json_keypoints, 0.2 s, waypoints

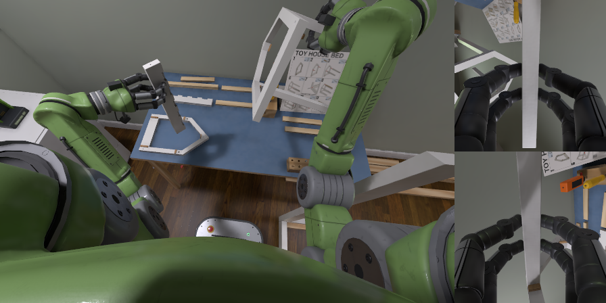R 623 -174 527, 86 7 -50, -50 23 -83, 15, tips 20 -14 144, 18 16 145, -18 17 146, -18 -14 144. L 485 267 398, 69 -68 -26, 70 71 0, 10, tips 18 13 145, 18 -14 145, -18 -14 145, -18 13 146. Base. Camera 96 9 812, 43 6 -90, 13 -99 0
{"right": {"points": [519.6, -182.6, 586.7, 632.0, -178.4, 541.5, 614.8, -170.3, 512.6], "thumb": [19.6, -14.2, 144.2], "index": [18.4, 16.3, 145.5], "middle": [-18.4, 16.6, 145.8], "ring": [-18.4, -13.9, 144.5]}, "left": {"points": [403.2, 348.8, 429.1, 496.2, 277.8, 398.4, 474.8, 256.3, 398.4], "thumb": [18.2, 12.7, 145.3], "index": [18.4, -13.7, 145.1], "middle": [-18.4, -13.5, 145.4], "ring": [-18.4, 13.0, 145.6]}, "base": [0.0, 0.0, 0.000]}

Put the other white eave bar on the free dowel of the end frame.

{"right": {"points": [512.3, -157.1, 573.0, 623.6, -147.4, 528.2, 614.6, -139.0, 512.2], "thumb": [19.1, 18.9, 124.1], "index": [17.4, -34.5, 100.5], "middle": [-19.4, -35.3, 98.8], "ring": [-19.4, 33.2, 110.4]}, "left": {"points": [402.5, 349.4, 429.5, 491.9, 274.7, 398.8, 477.7, 260.5, 398.8], "thumb": [18.4, -23.3, 120.3], "index": [19.4, 37.3, 99.1], "middle": [-17.4, 37.3, 99.5], "ring": [-17.4, -36.0, 106.6]}, "base": [-0.1, -0.1, 0.000]}
